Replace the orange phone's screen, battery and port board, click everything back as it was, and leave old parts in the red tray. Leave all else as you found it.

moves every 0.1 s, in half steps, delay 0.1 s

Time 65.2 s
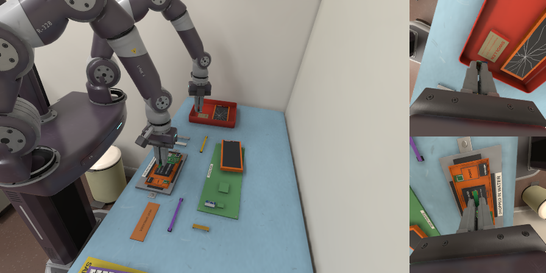C535 R471624387501600499402501520009e440507367 L499620477499600499599501513009e459509456

R502514558 L530504610502538500500
R501516544 L522506587504530498500
R500512528 L514506557504520498500
R499506512 L506502528
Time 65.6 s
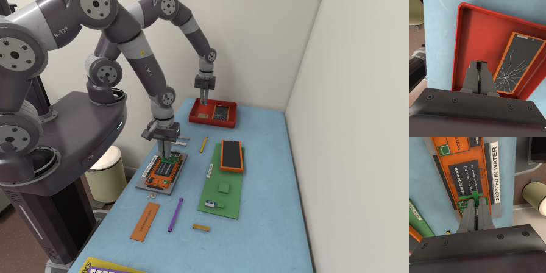C535 R472628398500600499402501520009e442511374 L505622498500600500599500488009e463516468

hold
R498500498502500500500
R498498498 L500498498
hold
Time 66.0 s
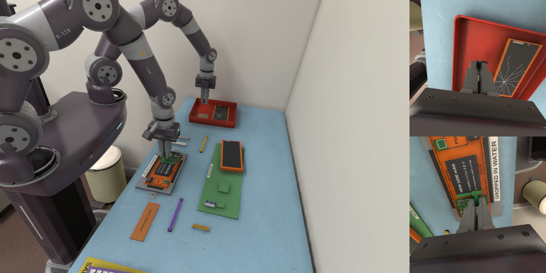C535 R472628399501600500402501520009e442512375 L506622500500600500599500486009e464518470

hold
hold
L498496496
R498498496
hold
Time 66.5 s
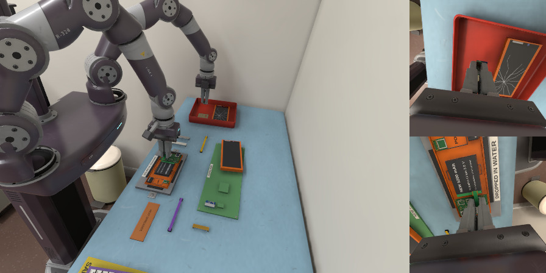C535 R472628399501600500402501520009e442512375 L506622500500600500599500486009e464518470

hold
L498498498
hold
R498502498 L498510496500502500500
R498510498 L498530496
R498514498498500500500 L498542498
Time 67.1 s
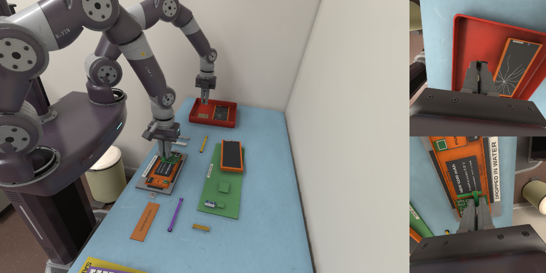C535 R472628398501600500402501521009e442512375 L506623499500600500599500485009e464518470

R498514500 L498544498500500500500
R498514500 L498534498
R498514498 L498522498
R498512498 L498510498
